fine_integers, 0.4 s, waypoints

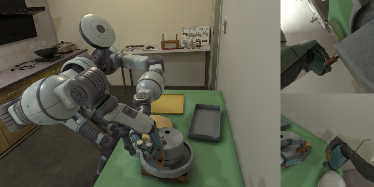R 673 -741 277, 0 0 -100, 100 3 0, 37, tips 21 29 153, 30 87 154, 5 87 155. L 694 -631 212, 83 -55 -6, 56 83 9, 20, tips 21 -38 153, 30 -79 154, 5 -77 154. Camera 841 -1159 678, -31 85 -42, 95 29 -10
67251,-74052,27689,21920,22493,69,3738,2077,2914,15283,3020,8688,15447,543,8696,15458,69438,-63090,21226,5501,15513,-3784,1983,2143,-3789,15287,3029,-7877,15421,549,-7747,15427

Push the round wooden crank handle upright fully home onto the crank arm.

67283,-73997,27712,21976,22475,89,3747,2098,2881,15284,3024,8694,15445,546,8703,15454,69356,-63033,20817,5359,15494,-3921,496,2265,-5266,14894,2988,-6976,15112,574,-7155,15206
